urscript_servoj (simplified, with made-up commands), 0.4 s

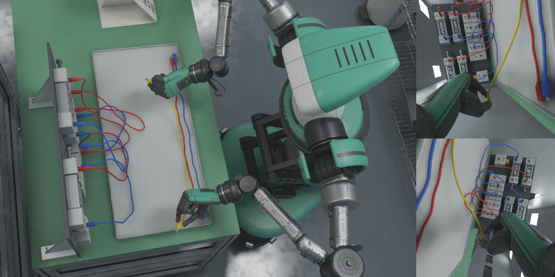R joints 139 53 -119 135 35 -72 31, 547 -165 104, 63 -56 -53, 69 72 5, 0, tips 13 36 124, 16 57 126, 7 45 63, -10 43 56, -22 41 51. L joints 142 77 -124 140 30 -67 20, 534 278 98, 57 61 -54, -77 64 -9, 0, tips 14 -36 124, 16 -58 126, 7 -45 63, -10 -43 56, -22 -42 51. Torso joints 158. Base. Camera 720 570 1592, -19 -33 -93, -97 20 13
right: servoj([2.4207, 0.9283, -2.0720, 2.3596, 0.6116, -1.2527, 0.5399])
right: rq_move(255)
right: set_thumb([0.013, 0.036, 0.124])
right: set_index([0.016, 0.057, 0.126])
right: set_middle([0.007, 0.045, 0.063])
right: set_ring([-0.010, 0.043, 0.056])
right: set_little([-0.022, 0.041, 0.051])
left: servoj([2.4711, 1.3525, -2.1666, 2.4423, 0.5205, -1.1641, 0.3521])
left: rq_move(255)
left: set_thumb([0.014, -0.036, 0.124])
left: set_index([0.016, -0.058, 0.126])
left: set_middle([0.007, -0.045, 0.063])
left: set_ring([-0.010, -0.043, 0.056])
left: set_little([-0.022, -0.042, 0.051])
set_torso([0.158])
set_base([0.000, 0.000, 0.0000])

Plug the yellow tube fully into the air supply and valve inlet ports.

right: servoj([2.3563, 0.7402, -1.9991, 2.1969, 0.6127, -1.0153, 0.4833])
right: set_thumb([0.016, 0.051, 0.120])
right: set_index([0.018, 0.043, 0.121])
right: set_little([-0.022, 0.042, 0.051])
left: servoj([2.4667, 1.5006, -2.1534, 2.3390, 0.6616, -0.7529, 0.0182])
left: set_thumb([0.015, -0.050, 0.119])
left: set_index([0.018, -0.045, 0.121])
left: set_middle([0.007, -0.045, 0.064])
left: set_ring([-0.010, -0.043, 0.057])
left: set_little([-0.021, -0.042, 0.051])
set_base([0.000, 0.000, 0.0001])
